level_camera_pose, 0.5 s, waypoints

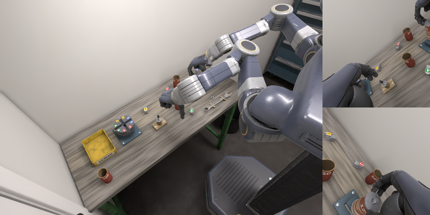R 136 661 772, 0 100 0, -86 0 52, 35, tips 15 22 124, 24 71 125, 6 72 125, -10 40 62, -21 40 55. L 1 585 484, 0 100 0, 57 0 -82, 88, tips 15 5 124, 24 -98 125, 6 -98 125, -9 -40 66, -22 -39 60. Base. Camera 800, -7 76 64, 100 9 0
R534665443500600500414500552035t500500500i500500500m500500500r500500500l500500500 L500646371500600500557500418088t500500500i500500500m500500500r500500500l500500500 B500500500

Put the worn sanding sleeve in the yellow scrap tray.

R535653444500600500414500551020t502515497i498491498m500492498r500501496l500501496 L509647390500600500547500412088l501500500
